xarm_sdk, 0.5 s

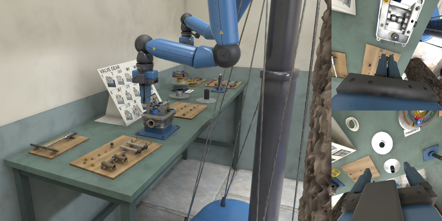R 562 -394 265, 0 0 -100, 0 -100 0, 94. L 322 275 172, 0 0 -100, -97 -24 0, 9. Base. Camera -435 1143 484, 58 -76 -30, -80 -60 0
right.set_servo_cartesian([562.1, -393.7, 264.6, 180.0, 0.0, 0.0])
right.set_gripper_position(850)
left.set_servo_cartesian([322.4, 275.2, 171.6, -179.9, 0.0, -76.1])
left.set_gripper_position(81)
base.move(0.0, 0.0, 0.0)

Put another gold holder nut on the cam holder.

right.set_servo_cartesian([562.3, -393.5, 264.6, 180.0, 0.0, 0.0])
left.set_servo_cartesian([304.4, 206.8, 175.8, -180.0, 0.0, -27.4])
left.set_gripper_position(0)
base.move(0.0, -0.2, 0.0)
